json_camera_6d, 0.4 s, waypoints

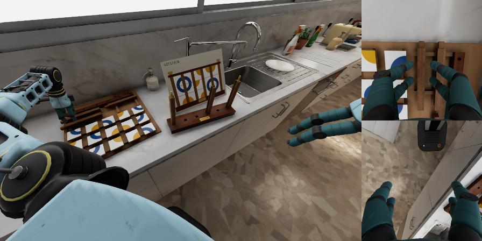R 307 59 246, 0 66 75, -85 -39 34, 112, tips 19 -66 131, 19 66 131, -19 66 131, -19 -66 131. L -574 -20 630, -19 73 66, -54 -64 55, 31, tips 19 24 131, 19 -24 131, -19 -24 131, -19 24 131. Base. Head 32 49. Camera 1466, 0 -66 -75
{"right": {"position": [0.307, 0.059, 0.246], "rotation": [-0.522, 0.640, -0.564, -0.853, -0.393, 0.345], "gripper": 0.112, "thumb": [0.019, -0.066, 0.131], "index": [0.019, 0.066, 0.131], "middle": [-0.019, 0.066, 0.131], "ring": [-0.019, -0.066, 0.131]}, "left": {"position": [-0.574, -0.020, 0.630], "rotation": [-0.817, 0.254, -0.517, -0.544, -0.636, 0.547], "gripper": 0.031, "thumb": [0.019, 0.024, 0.131], "index": [0.019, -0.024, 0.131], "middle": [-0.019, -0.024, 0.131], "ring": [-0.019, 0.024, 0.131]}, "base": [0.000, 0.000, 0.000], "head": [0.550, 0.849]}

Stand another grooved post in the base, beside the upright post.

{"right": {"position": [0.307, 0.059, 0.246], "rotation": [-0.522, 0.641, -0.563, -0.853, -0.393, 0.344], "gripper": 0.112, "thumb": [0.019, -0.066, 0.131], "index": [0.019, 0.066, 0.131], "middle": [-0.019, 0.066, 0.131], "ring": [-0.019, -0.066, 0.131]}, "left": {"position": [-0.573, 0.011, 0.662], "rotation": [-0.818, 0.249, -0.519, -0.544, -0.630, 0.554], "gripper": 0.031, "thumb": [0.019, 0.024, 0.131], "index": [0.019, -0.024, 0.130], "middle": [-0.019, -0.024, 0.131], "ring": [-0.019, 0.025, 0.131]}, "base": [0.000, 0.000, 0.000], "head": [0.550, 0.849]}
